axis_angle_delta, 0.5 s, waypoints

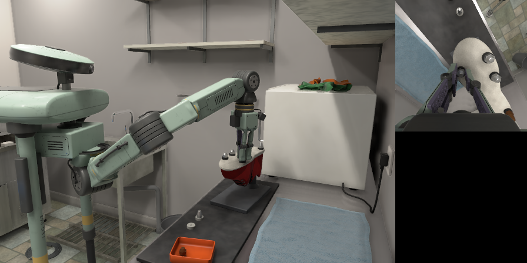R 732 102 1118, 0 0 -100, -63 78 0, 16. Base. Camera 779 -895 1406, -19 96 -21, 98 20 0

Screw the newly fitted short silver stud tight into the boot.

position: 0.1 0.0 0.0; rotation: -0.02 0.00 -1.00 19.6; gripper: 0.0
base: 0.0 0.0 0.0
